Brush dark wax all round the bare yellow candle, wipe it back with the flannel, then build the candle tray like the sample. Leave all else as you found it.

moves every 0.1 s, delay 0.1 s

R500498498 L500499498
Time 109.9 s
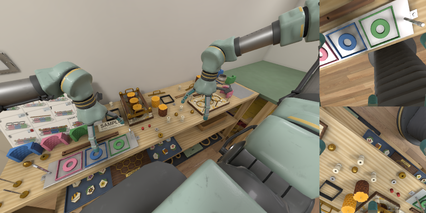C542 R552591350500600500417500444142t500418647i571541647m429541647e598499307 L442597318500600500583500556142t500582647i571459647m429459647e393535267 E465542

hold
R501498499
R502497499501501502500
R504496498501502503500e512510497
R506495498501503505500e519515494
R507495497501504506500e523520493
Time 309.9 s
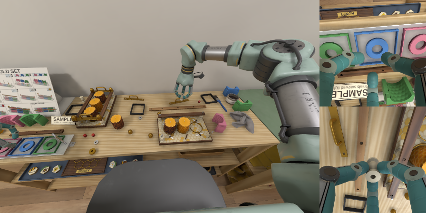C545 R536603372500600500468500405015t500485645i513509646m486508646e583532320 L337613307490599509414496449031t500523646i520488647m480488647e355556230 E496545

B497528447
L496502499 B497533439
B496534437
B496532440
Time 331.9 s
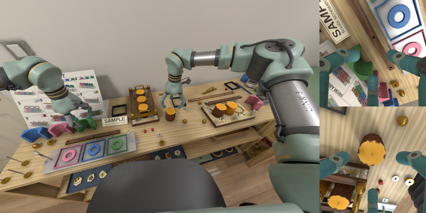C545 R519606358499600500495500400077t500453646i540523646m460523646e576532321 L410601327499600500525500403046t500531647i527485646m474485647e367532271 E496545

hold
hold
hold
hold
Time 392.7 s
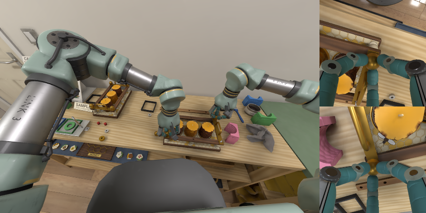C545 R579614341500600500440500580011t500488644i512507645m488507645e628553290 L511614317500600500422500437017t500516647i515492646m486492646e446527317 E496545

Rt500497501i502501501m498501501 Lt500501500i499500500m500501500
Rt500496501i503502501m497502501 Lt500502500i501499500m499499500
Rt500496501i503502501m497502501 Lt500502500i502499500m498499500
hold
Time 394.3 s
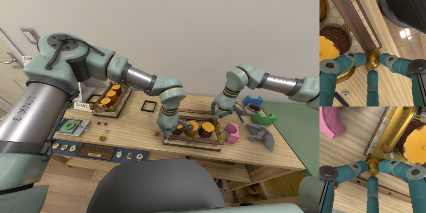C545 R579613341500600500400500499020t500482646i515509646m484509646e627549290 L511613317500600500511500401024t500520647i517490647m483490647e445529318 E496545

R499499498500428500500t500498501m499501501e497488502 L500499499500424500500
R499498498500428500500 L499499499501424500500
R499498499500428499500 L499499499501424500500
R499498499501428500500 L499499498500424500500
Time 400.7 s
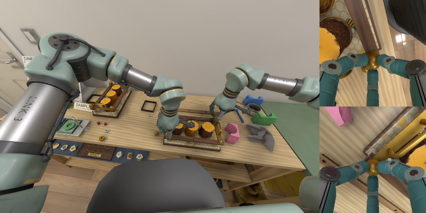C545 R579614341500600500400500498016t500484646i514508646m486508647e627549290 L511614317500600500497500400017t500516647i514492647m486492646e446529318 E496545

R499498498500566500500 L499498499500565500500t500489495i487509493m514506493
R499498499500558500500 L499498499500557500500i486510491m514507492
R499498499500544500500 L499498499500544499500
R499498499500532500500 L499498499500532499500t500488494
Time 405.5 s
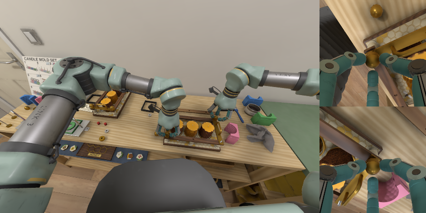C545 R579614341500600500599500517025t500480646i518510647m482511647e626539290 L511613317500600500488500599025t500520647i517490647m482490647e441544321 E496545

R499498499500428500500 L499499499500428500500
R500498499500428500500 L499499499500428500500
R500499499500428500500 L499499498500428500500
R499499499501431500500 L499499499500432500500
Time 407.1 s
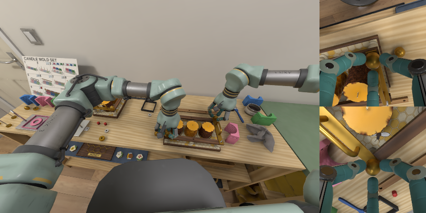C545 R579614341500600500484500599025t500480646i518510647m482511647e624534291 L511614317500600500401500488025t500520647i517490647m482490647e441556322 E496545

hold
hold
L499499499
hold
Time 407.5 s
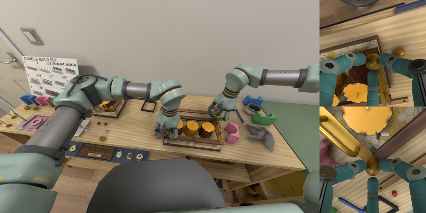C545 R579614341500600500484500599025t500480646i518510647m482511647e624534291 L511614317500600500401500489025t500520647i517490647m482490647e441557322 E496545

hold
Rt500504500i495497500m504497500 Lt500494500i495503500m505503500
hold
Rt500504501i495497500m505497500 Lt500494500i495503500m505503500
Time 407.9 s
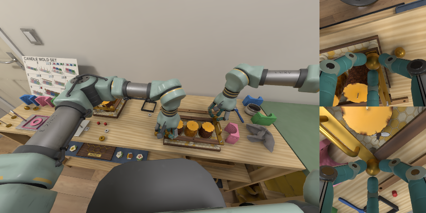C545 R579614341500600500484500599021t500482646i516509647m484509647e624534291 L511614317500600500401500488020t500518647i516491647m484491647e441557322 E496545

Rt500499500i499500499m505497500 Lt500496498i496503498m505502498
Rt500504498i493496496m506497497 Lt500492496i490506494m511506494
Rt500509495i487492493m512494493 Lt500487493i484510490m517510490
Rt500510496i486492493m511494493 Lt500486492i483510489m517510489
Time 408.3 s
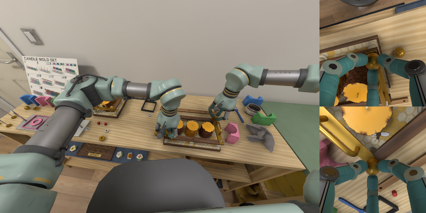C545 R579614341500600500484500599018t500483646i515509647m486508647e624534291 L511614317500600500401500488017t500516647i514492647m486492647e441557322 E496545

Rt500509496 Lt500486493
R499498498500503500500 L499499499500504500500t500487493i484509490
R500498498500510500500i488493494m511494494e498498502 L499498499500510500500
R500499498500522500500 L499498499500522500500
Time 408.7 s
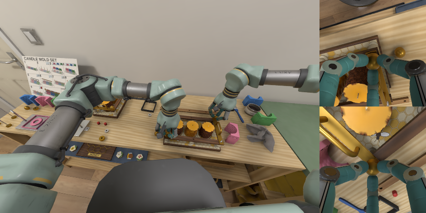C545 R579614341500600500485500599016t500484646i514508647m486508647e624534291 L511614317500600500400500491016t500516646i514492646m486492647e441557322 E496545

R499499499500536500500 L499498499500535500500
R499499499500549500500t500509496i485492492m512492493 L500498499501549500500
R499499499500560500500t500510495i484491491m513491492 L500498499501560500500
R499499499500567500500t500511495i483491490m514490491 L499498499500567500500
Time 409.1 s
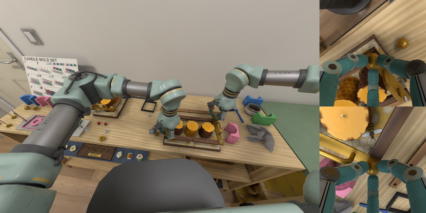C545 R579614341500600500527500596016t500484646i514508647m487508646e624535291 L511614317500600500405500532016t500516646i513491646m486493647e441554322 E496545

R499499499500570500500t500506497i488494494m508494495 L499498499500570500500
R499499498500572500500t500503499i492497497m505496498 L499498499500572500500
R499500498500572500500i495498498e501506501 L499498499500572500500i485511491
R499500498500573500500 L499498499500572500500
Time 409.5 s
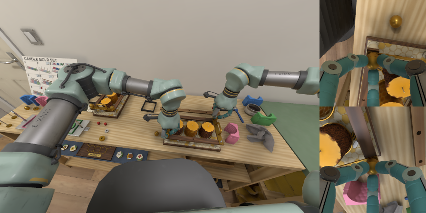C545 R579614341500600500588500548012t500485645i512507646m488507646e625537291 L511614317500600500457500590016t500516646i513491646m485493646e441547321 E496545

R499501498500572500500m504496498 L500498499500572500500
R499501498500572500500 L499498499500573500500
R499501498500572500500 L499498499500573500500
R499501499500573500500 L499498499500573500500
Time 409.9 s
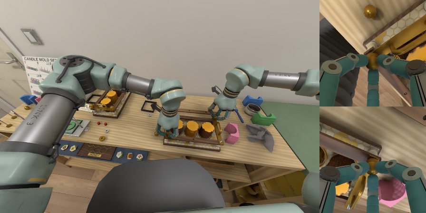C545 R579614341500600500595500468013t500485646i512506646m488507646e626539290 L511615317500600500537500593016t500516646i513492646m486493646e442541321 E496545

R499501499500573500500 L499498499500572500500
R499500499500573500500e500508502 L499498499500572500500t500487494i486511491m517508491
R499500499500572500500 L499498499500572500500
R499500499500572500500 L499498499499572500500
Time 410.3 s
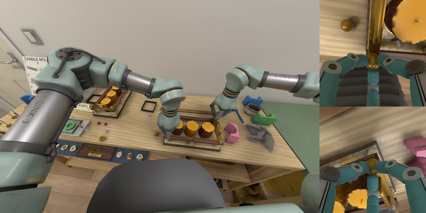C545 R579614341500600500540500408012t500485646i512506646m488507646e627543290 L511615317500600500593500536016t500516646i514492646m486493647e444536320 E496545

R499501499500572500500 L499498499499572500500
R500501499500572500500t500503498i495499498m503495497e500506501 L499498499500573500500
R500500499500573500500 L499498499500573499500
R500500499500573500500 L499498499500573499500
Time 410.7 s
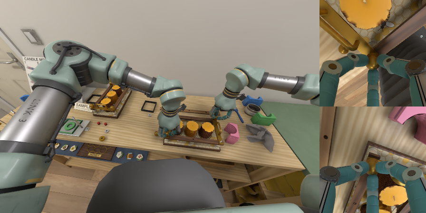C545 R579614341500600500460500408012t500485645i512507646m487507646e627545290 L511615317500600500589500455016t500516647i514492646m486493647e445532319 E496545

R499500499500573500500 L499498499500572500500
R499500499500572500500 L499498499500572500500
R500500499500572500500 L499498499500572500500
R500500499500572500500 L499498499500572500500
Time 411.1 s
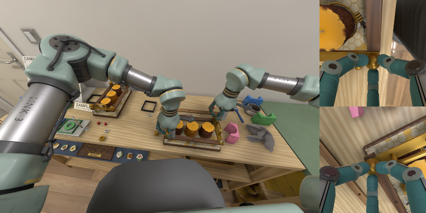C545 R579614341500600500405500468012t500486645i512507646m487507645e627547290 L511614317500600500528500404016t500516647i514492646m486493647e446529318 E496545

R500500499500572500500i496498498 L499498499500572500500
R500500499500569500500e499508502 L499498499500569500500
R500500499500562500500t500502500 L499498499500562500500
R500500499500551500500i495498498 L499498499500551500500
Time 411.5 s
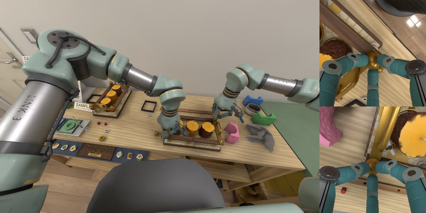C545 R579614341500600500411500546012t500486644i512507646m487507645e628550290 L511614317500600500450500413016t500516647i514492646m486492647e447527317 E496545

R500500499500538500500m504496498 L499498499500538500500
R500500499500525500500 L499498499500525500500
R500500499500514500500
L499498499500506500500
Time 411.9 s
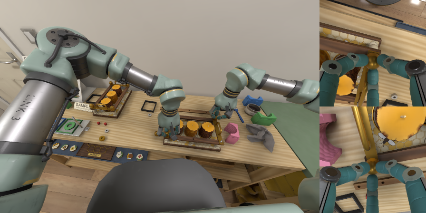C545 R579614341500600500439499579012t500486645i512507646m488506645e628552290 L511614317500600500418500443016t500516647i514492646m486492647e447526317 E496545

hold
hold
hold
hold
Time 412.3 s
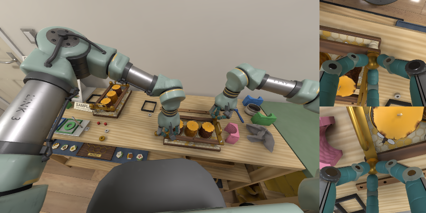C545 R579614341500600500441499581012t500486645i512507646m488506645e628552290 L511614317500600500417500444016t500516647i514492646m486492647e447526317 E496545

hold
L499497499
hold
hold
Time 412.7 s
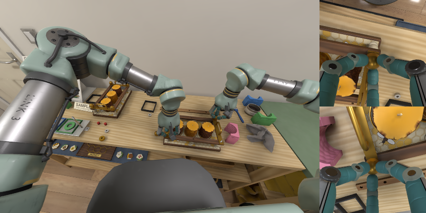C545 R579614341500600500441499581012t500486645i513507646m488506645e628552290 L511614317500600500417500444016t500516647i514492646m486492647e447526317 E496545

Rt500501500i497499499m502498500 Lt500493497i492506496m509504496
Rt500501500i499500500m500500501 Lt500501500i499500500m501500500
Rt500498500i501501500m499501500 Lt500502500i501499500m499499500
Rt500497500i502501500m497501500 Lt500503500i502499500m498499500
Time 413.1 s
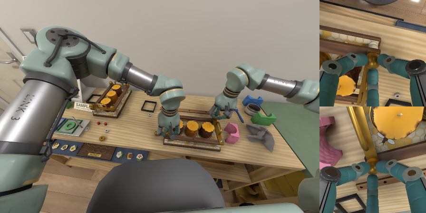C545 R579614341500600500441499581013t500486645i513507646m488507646e628552290 L511614317500600500417500444019t500518647i515491647m485492647e447526317 E496545

Rt500497500i502501500 Li502499499m498499499
Rt500498500
Ri502501500m498501500 Lm498499500
Rm499501500 Lm499499500
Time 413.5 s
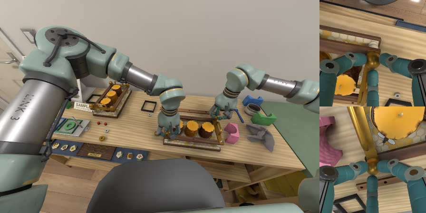C545 R579614341500600500441500581018t500483645i515508646m485508645e628552290 L511614317500600500417500444023t500520647i517490646m483491646e447526317 E496545

R499499499500495500500m500500499 L499498499500496500500
R499498499500488500500 L499498499500489500500
R499497499500477500500 L499497499501477500500
R499496499500465500500 L499497498501464500500
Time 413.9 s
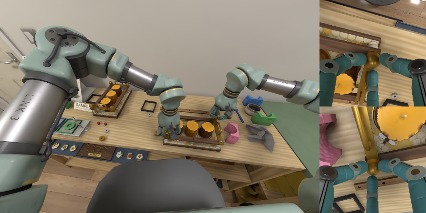C545 R579614341499600500432500573019t500483645i516509646m485508645e628552290 L511614317500600500423500436024t500520647i517490646m483490646e447526317 E496545

R499497499500452499500 L499497498500451500500
R499497499500440499500t500499500i501501500m499501501 L499498498500441500500
R498498499500433500500t500498501m498502502e498490502 L499499499500434500500
R498498499500429500500t500498501i501501501 L500499499500430500500
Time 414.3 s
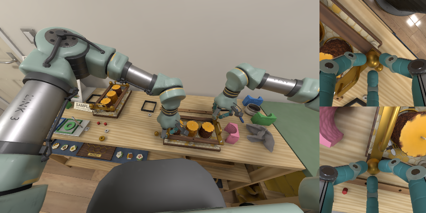C545 R579614341500600500404500530020t500482645i517509646m485508645e628550290 L511613317500600500466500406024t500520647i517490646m483490646e446526317 E496545

R499498499500428500500t500498501 L500499499500428500500
R499498498501428500500 L499499499501428500500
R499498498501428500500m499501500 L499499499501428500500
R499499499501428500500 L499499498501428500500
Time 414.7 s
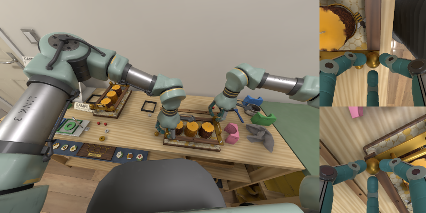C545 R579614341500600500419500442023t500480646i517510647m483510646e627547290 L511614317500600500554500416024t500520647i517490646m483490646e445529318 E496545

R500499499500428500500e497490502 L499499498500427500500
R499498499500428500500 L499499499500427500500
R499498499500428500500 L499499499500427500500e496516504
R499498499501427500500 L499498499501428500500
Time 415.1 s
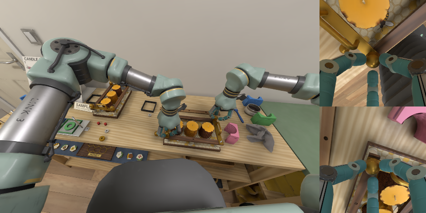C545 R579614341499600500477500403024t500480646i517510647m483510646e627545290 L511614317500600500596500473024t500520647i517490646m483490646e445531319 E496545

R499498499501427500500 L499499499501428500500
R499499498501427500500 L499499499501428500500
R499498498500428499500 L499499498500427500500
R500499499500428499500 L499498499500427500500
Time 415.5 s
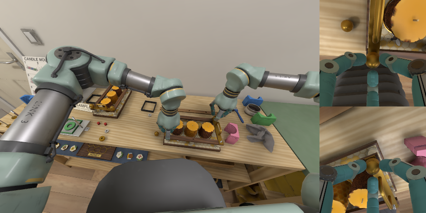C545 R579614341499600500557500418024t500480646i517510647m483510646e627542290 L511614317500600500585500552024t500520647i517490646m483490646e443536320 E496545

R499498499500428500500e496490502 L499499499500428500500
R499498499500428500500 L499499499501428500500
R499498499501428500500 L499499498501428500500
R499498499501428500500 L500499498501428500500
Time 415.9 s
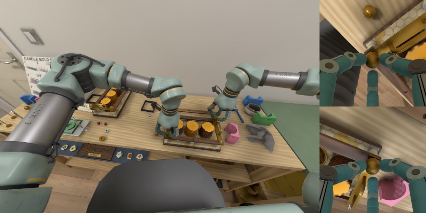C545 R579613341500600500600500496024t500480646i517510647m483510646e626538290 L511613317500600500509500600024t500520647i517490646m483490646e442541321 E496545

R499498499500427500500 L499499499500428500500
R499499499500427500500 L499499499500427500500
R499499499500428500500 L499499499500427500500
R499499499500428500500 L499499499500428500500
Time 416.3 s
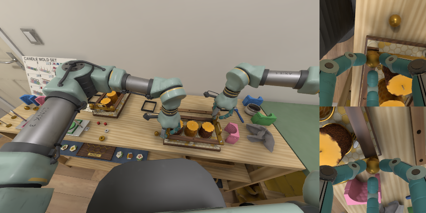C545 R579613341500600500577500564024t500480646i517510647m483510646e625537290 L511613317500600500440500580024t500520647i517490646m483490646e441545321 E496545

R499499499501432500500e496491502 L499499499500432500500
R499499498500438500500 L499500499500438500500
R499500498500449500500 L499501499500449500500
R500500499500462499500 L499501499501462500500
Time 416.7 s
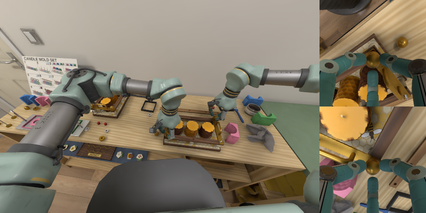C545 R579614341499600500512500599024t500480646i517510647m483510646e624534290 L511614317500600500401500517024t500520647i517490646m483490646e441551322 E496545

R500500499500475500500 L499500499501475500500
hold
R499499499500494500500
R499498499
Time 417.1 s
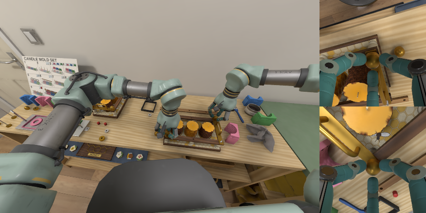C545 R579614341499600500484500599024t500480646i517510647m483510646e624534291 L511614317500600500401500489024t500520647i517490646m483490646e441554322 E496545

hold
hold
hold
hold
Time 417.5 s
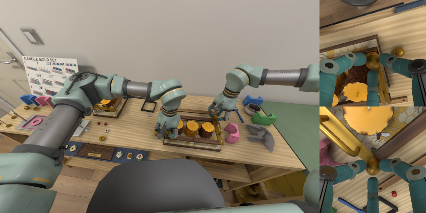C545 R579614341500600500483500598024t500480646i517510647m483510646e624534291 L511614317500600500401500488024t500520647i517490646m483490646e441554322 E496545

hold
L499500498
hold
hold
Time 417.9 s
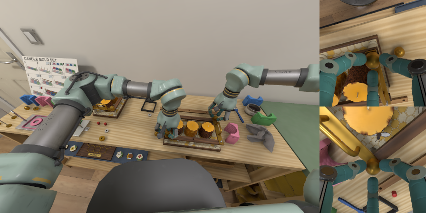C545 R579614341500600500483500599024t500480646i517510647m483510646e624534291 L511614317500600500401500488024t500520647i517490646m483490646e441554322 E496545

hold
Rt500504500i496498500m503498500 Lt500495500i497502500m503502500
Ri495498500m504498500 Lm504502500
Rt500504500i495497500m504498500 Lt500495500i496502500m504502500
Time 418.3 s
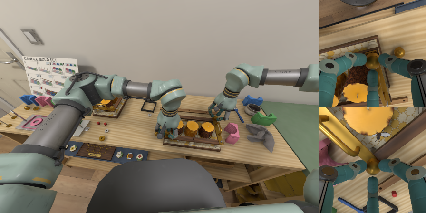C545 R579614341500600500483500599021t500482646i516509647m484510646e624534291 L511614317500600500401500488020t500518647i516491646m484491647e441555322 E496545

Rt500499500i499500499m504497500 Lt500498499i499500500m501500500
Rt500502499i496498498m502498499 Lt500494497i494504497m507504496
Rt500507497i489494495m508495496 L500499499t500489494i488507493m513508492
R499499498500502500500t500506498i491495496m507496496 L500499499500501500500t500486493i484510490m516510490
